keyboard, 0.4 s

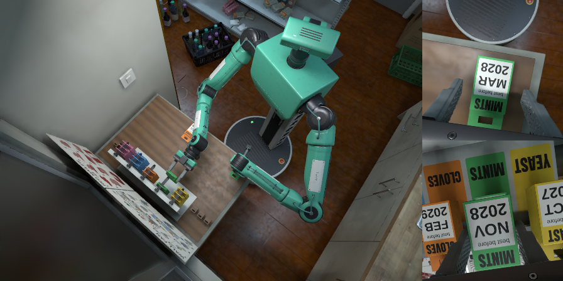R -174 1264 303, -61 26 -75, 78 1 -63, 55. L 181 1367 385, 16 97 20, 77 0 -63, 76. Base. Camera 1441, 1 93 36, 100 -1 0

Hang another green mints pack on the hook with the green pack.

R> a11 f1 s15 x3 L> a1 f20
